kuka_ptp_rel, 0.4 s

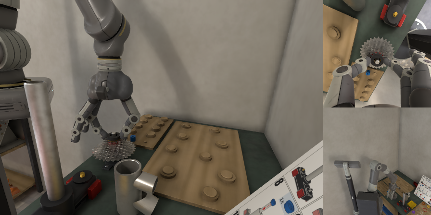R joints 25 10 -15 138 -4 38 152, 339 -220 94, 0 0 -100, -90 44 0, 33, tips 0 -29 176, 30 95 176, 0 27 178, -30 95 176. Torso joints 721. Camera 257 -679 320, 43 85 -31, 90 -44 4

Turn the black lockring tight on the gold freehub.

PTP_REL {A1 -0.34, A2 0.08, A3 -0.37, A4 -0.08, A5 0.10, A6 0.10, A7 2.30}
GRIP(41.1)
SET_thumb({thumb_x 0.0, thumb_y -9.6, thumb_z 1.6})
SET_middle({middle_x 0.0, middle_y 11.9, middle_z 2.3})
